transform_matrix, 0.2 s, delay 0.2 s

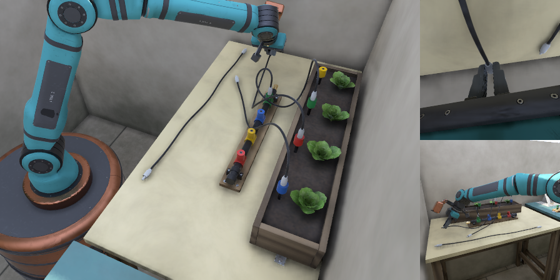R 819 467 66, 14 58 -81, -99 16 -6, 12. Camera 843 -642 762, -15 66 -74, 97 23 0
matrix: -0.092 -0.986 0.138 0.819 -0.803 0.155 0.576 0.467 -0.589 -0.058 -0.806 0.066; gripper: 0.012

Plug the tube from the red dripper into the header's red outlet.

matrix: 0.017 -0.980 0.197 0.808 -0.959 0.040 0.281 0.367 -0.283 -0.194 -0.939 0.154; gripper: 0.000
